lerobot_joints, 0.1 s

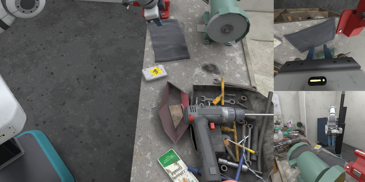R joints -85 63 48 3 41 36, 118 834 125, 0 46 -89, -73 60 32, 28. Torso joints 505. Camera 687 249 775, -44 36 -82, 64 77 0
{"j1.pos": -85.5, "j2.pos": 63.2, "j3.pos": 48.0, "j4.pos": 3.2, "j5.pos": 41.3, "j6.pos": 36.3, "grip.pos": 26, "t1.pos": 505.0}

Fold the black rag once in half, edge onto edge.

{"j1.pos": -84.4, "j2.pos": 63.6, "j3.pos": 50.2, "j4.pos": -2.6, "j5.pos": 39.4, "j6.pos": 36.0, "grip.pos": 26, "t1.pos": 505.0}
